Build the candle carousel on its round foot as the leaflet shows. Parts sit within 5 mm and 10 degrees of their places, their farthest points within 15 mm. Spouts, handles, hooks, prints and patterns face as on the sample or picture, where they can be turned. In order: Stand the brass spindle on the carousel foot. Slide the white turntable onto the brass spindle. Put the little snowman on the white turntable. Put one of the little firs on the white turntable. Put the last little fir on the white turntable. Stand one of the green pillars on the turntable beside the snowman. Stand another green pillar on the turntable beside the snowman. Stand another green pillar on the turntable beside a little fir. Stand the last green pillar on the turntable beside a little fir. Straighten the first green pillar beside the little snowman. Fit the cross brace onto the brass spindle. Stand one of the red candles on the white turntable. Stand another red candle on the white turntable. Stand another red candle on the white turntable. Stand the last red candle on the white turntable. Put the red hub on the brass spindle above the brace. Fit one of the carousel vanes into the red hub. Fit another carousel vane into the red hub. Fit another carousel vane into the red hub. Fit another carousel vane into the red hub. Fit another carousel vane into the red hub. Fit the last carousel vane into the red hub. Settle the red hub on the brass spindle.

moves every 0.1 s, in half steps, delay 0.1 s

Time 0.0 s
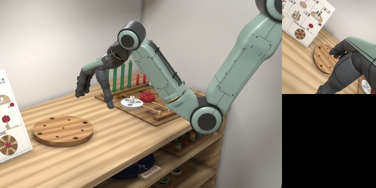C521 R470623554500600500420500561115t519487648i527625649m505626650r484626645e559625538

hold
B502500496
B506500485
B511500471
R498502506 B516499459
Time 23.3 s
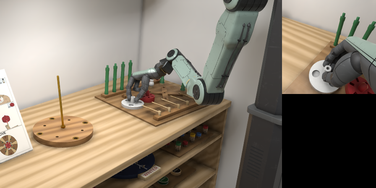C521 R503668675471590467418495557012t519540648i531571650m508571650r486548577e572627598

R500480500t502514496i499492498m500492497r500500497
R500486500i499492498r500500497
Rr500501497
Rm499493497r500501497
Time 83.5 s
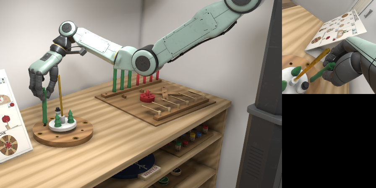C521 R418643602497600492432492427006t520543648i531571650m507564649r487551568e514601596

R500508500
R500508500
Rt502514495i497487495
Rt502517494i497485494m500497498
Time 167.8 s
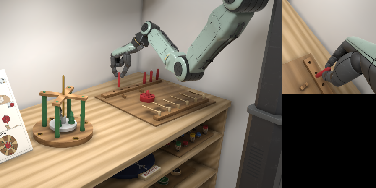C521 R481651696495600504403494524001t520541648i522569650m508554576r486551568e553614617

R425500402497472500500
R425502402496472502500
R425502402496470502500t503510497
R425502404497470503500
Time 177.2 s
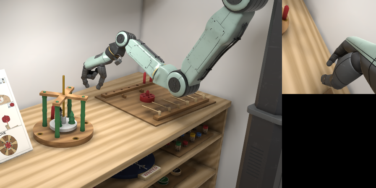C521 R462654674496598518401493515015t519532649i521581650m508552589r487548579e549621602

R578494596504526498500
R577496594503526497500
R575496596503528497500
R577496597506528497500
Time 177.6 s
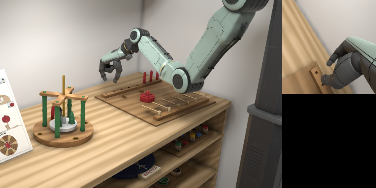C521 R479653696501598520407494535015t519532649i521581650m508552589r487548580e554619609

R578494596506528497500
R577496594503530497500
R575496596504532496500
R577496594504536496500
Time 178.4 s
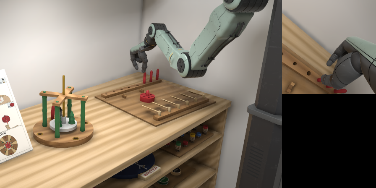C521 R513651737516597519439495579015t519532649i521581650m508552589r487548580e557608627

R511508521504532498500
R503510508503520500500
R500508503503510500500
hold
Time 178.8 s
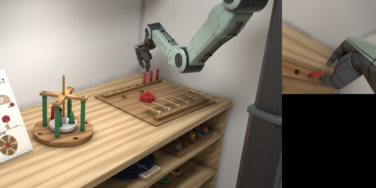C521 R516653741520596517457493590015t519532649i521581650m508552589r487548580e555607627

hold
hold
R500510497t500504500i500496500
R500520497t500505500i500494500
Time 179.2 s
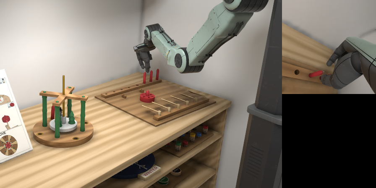C521 R516653741521596517458493590015t519532649i521581650m508552589r487548580e555607627

R501528499t500505500i500494500
R501530499t500504500i500494500
R501528499t500504500i501494500
R500520500t500504500i501494500
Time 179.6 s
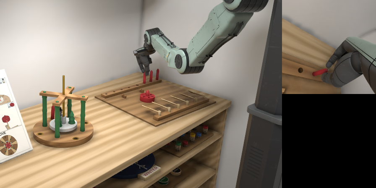C521 R517660741521596517458493590005t520538649i521573651m507553589r487548580e555608626

R500510500t500504500i501494500
Rt500501499i500497499
Rt501505498i501494497m500500499r500500498
Rt501509497i501491496m501500496r500500496
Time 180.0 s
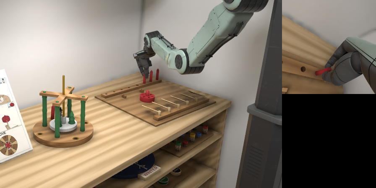C521 R517662741521596517458493590002t519539649i522569651m507553589r487548580e555608626

Rt501511497i501491497
Rm500500496r500500496
Rm500500496r500500497
R500498500m500500496r500500497
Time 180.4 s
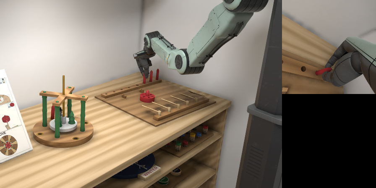C521 R517662741521596517458493590001t519541648i522569650m508553585r487548575e555608626

R500490500m500500496r500501497
R500478500
R500466500m500500496r500501497
R499462501
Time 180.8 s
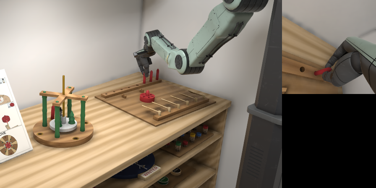C521 R517659741521596517457493590001t519541648i522569650m508553580r487549572e555608626

R499476501m500500497r500501497
R500492500m500501498
hold
Rt502509498r500501499
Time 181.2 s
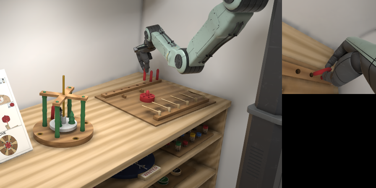C521 R516654741521596517458493590001t519541648i522569650m508554576r487550568e555607627

R499500499
R497492494497498503500
R492484488495496506500
R480478468490494508500
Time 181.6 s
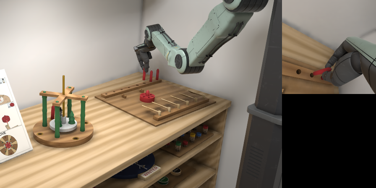C521 R515652739518597516456494590001t520541648i522569650m508554576r486551568e555608627

R463474445489492509500
R447468425490492508500
R436464409492492506500
R430460404493492505500
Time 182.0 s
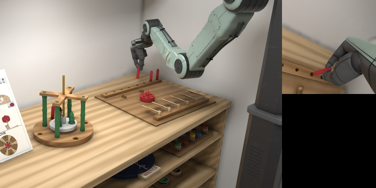C521 R505646724512599510451497587001t520541648i522569650m508554576r486551568e554612620

R430460401493494505500
R432460403493494505500
R433460404492494503500
R432460403493494502500
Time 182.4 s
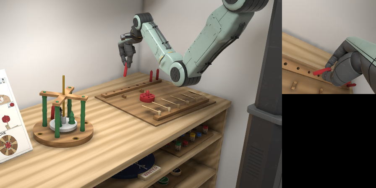C521 R489637702508599507447499585001t520541648i522569650m508554576r486551568e549616611

R430460401494496503500
R430462401494496503500
R430464401494494503500
R430464401494494503500
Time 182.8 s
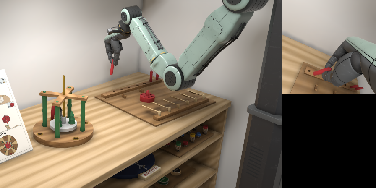C521 R474628680505600504444499583001t520541648i522569650m508554576r486551568e542617604

R430464401494496500500
R430466401494496500500
R429468400496494502500
R430468398496494502500
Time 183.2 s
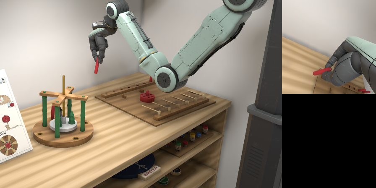C521 R459621658504600502441501581001t520541648i522569650m508554576r486551568e534616597

R432470400496494502500
R432474400496494502500
R433476398496494502500
R432480397497494503500
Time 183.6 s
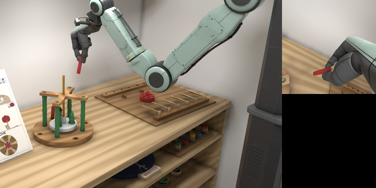C521 R443614635503600500437502578001t520541648i522569650m508554576r486551568e524612588

R432488397497494503500
R433496395499494501500
R437504397500492500500
R439520398500490500500
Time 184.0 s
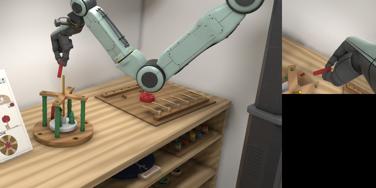C521 R428613612503600499433502575001t520541648i522569650m508554576r486551568e516609578

R443540399501492501500
R453564409503490500500
R464584421507490498500
R479604437510490498500
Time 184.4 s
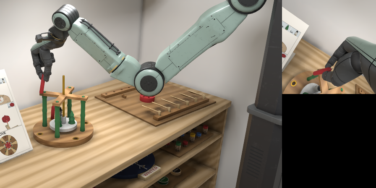C521 R418627591504600503428501570001t520541648i522569650m508554576r486551568e516610567

R491614454511488497500
R500614470517488494500
R503604481521490492500
R502578489520492493500
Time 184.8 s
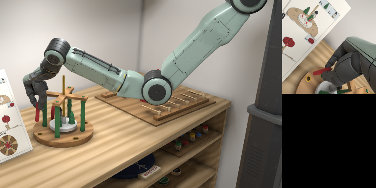C521 R417651584509598516423497563001t520541648i522569650m508554576r486551568e521614561

R501546496515494495500
R503522500510496498500
hold
R500500503500500500500
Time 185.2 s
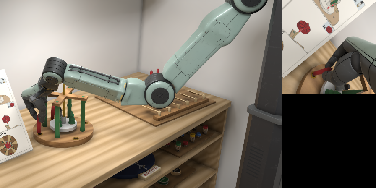C521 R417657583511596524421494560001t520541648i522569650m508554576r486551568e523615560

hold
R500500500
hold
R501502501499500499500
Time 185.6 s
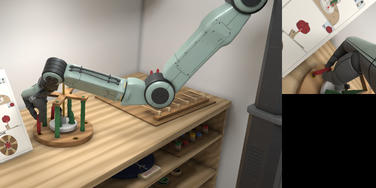C521 R417657583511597524421494561001t520541648i522569650m508554576r486551568e522615560

R503506503
R502506504499500499500
R501504501
R500504500
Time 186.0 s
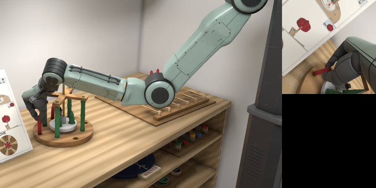C521 R417658584512597523421495561001t520541648i522569650m508554576r486551568e522615560

R500506500
R500506500
R500508500
hold
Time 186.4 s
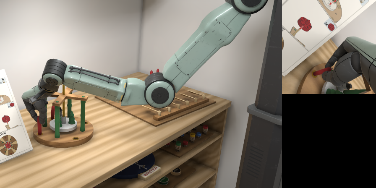C521 R417659584512597523421495561001t519541648i522569650m508554576r486551568e522615560

hold
hold
R501512501t502514495i502486495
R501518501t503517494i503484494
R501522501i503483494
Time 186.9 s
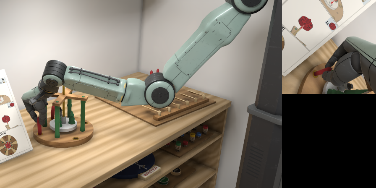C521 R417661584512597523421495561000t519542648i522569650m508554576r486551568e522615560

R501524501
R503522500
R503520500
hold
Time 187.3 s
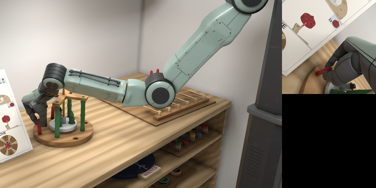C521 R417662584511597523421495561000t519542648i522569650m508554576r486551568e523615560

R503518500500500497500
hold
hold
R503510500
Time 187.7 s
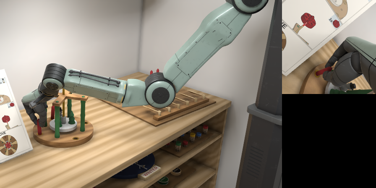C521 R417663584511597523421495561000t519542648i522569650m508554576r486551568e522615560

R503502500
R501502501
hold
hold
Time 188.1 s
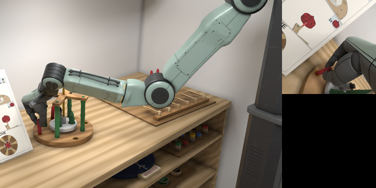C521 R417662584512597523421495561000t519542648i522569650m508554576r486551568e522615560

Rt503512497i502487496
Rt501504499i501495499
Rt500499500i500501500
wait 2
Rt500499500i500501500
Rt500497500i499503500
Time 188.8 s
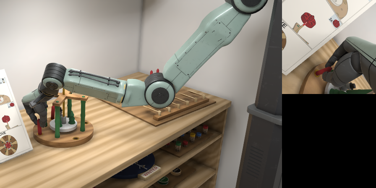C521 R417663584512597523421496561003t519540648i522571650m508554576r486551568e522615560

Rt500492500i498509499m500499503r500499503
Rt500491500i498509499m500498505r500498507
Rt500495501i499507500m500499509r500497508
Rr500499507
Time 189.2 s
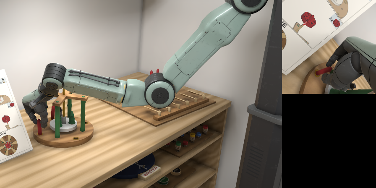C521 R417663584512597523421496561015t519532648i520579650m508552580r487549573e522615560

Rt501500500m500501505r500500505
Rm500500503r500500503
Ri500499500m500500503r500500502
R500498500
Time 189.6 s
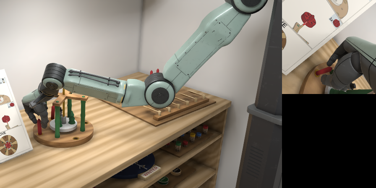C521 R417663584512597523421496561016t520531648i520581650m508552587r487549579e522615560

R500488500m499500502
R499472501
R492452509494508503500m500500501
R484434518489516506500
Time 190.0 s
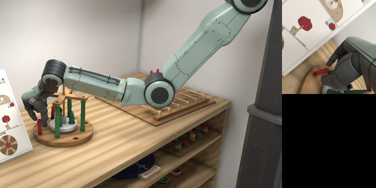C521 R416657585512597521422496563016t520531648i520581650m508552589r487549580e521614560

R480412531489518509500
R484396547492520512500
R502402572495522512500
R523420591496520510500
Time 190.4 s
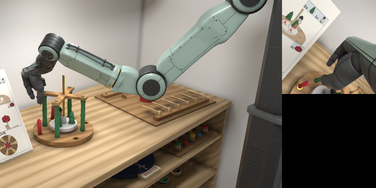C521 R414636595506599513433494574016t520531648i520581650m508552589r487549580e515609565

R542442603496518507500
R555462609496516507500
R562478610499514507500
R567490607499514504500
